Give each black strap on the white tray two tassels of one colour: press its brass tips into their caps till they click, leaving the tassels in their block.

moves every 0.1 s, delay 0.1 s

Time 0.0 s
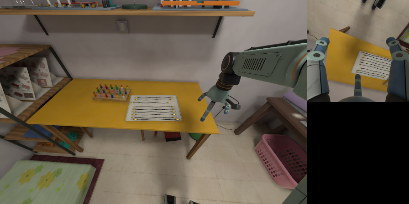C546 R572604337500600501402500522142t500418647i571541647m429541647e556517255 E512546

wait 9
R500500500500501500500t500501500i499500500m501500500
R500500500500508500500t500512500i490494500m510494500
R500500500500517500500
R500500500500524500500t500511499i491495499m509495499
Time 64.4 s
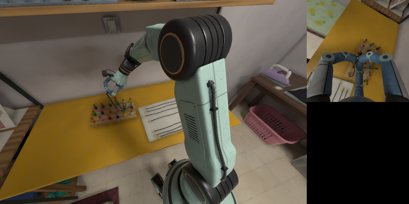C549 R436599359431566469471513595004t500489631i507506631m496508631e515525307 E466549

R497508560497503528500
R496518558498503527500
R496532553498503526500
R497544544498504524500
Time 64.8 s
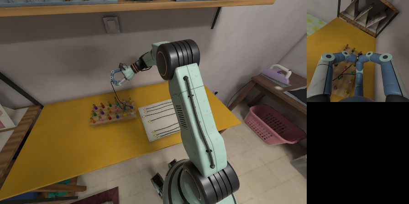C549 R435602381412537469469506595003t500489631i507506631m496508631e515538323 E466549

R498553533497504521500
R499558523496504517500
R499557513496504513500
R499551507497504510500
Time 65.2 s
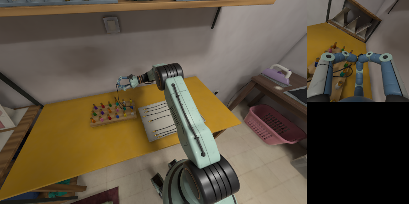C549 R434626395404508473473502596003t500489631i507506631m496508631e513571343 E466549

R499540503
R500528500
R500515499
R500506500
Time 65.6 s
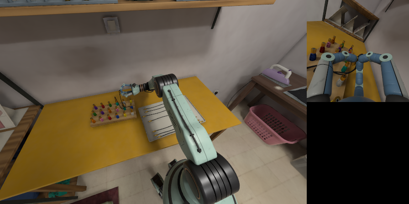C549 R434638396403503475475502597004t500489631i507506631m496508631e513581346 E466549

hold
hold
hold
hold
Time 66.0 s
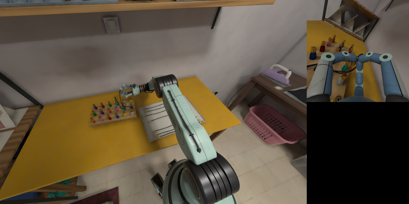C549 R434639396403503475475502597004t500489631i507506631m496508631e513582347 E466549

hold
hold
hold
hold
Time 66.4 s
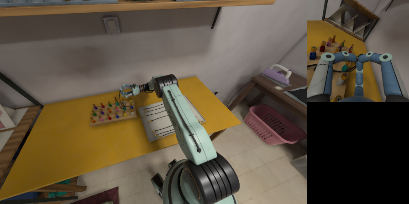C549 R434639396403503475475502597004t500489631i507506631m496508631e513582347 E466549

hold
R500501500500500501500
R499506499501500502500
R499512498503500503500
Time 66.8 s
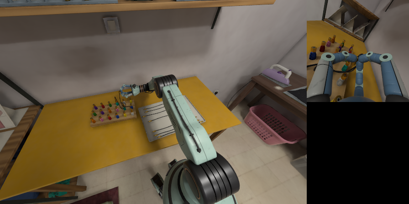C549 R434639396403502475475501597004t500489631i507506631m496508631e513583347 E466549

R499517498
R500519500
R500516500
R500511500
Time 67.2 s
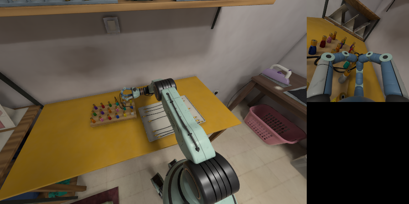C549 R433647395403501475475498597004t500489631i507506631m496508631e512589348 E466549

R500505500
hold
hold
hold
R500503500
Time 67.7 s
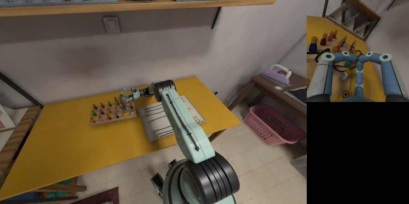C549 R433649395403501475475498597004t500489631i507506631m496508631e512591348 E466549

R501506500499501500500
R500506501
R498505501499500500500
R498505500
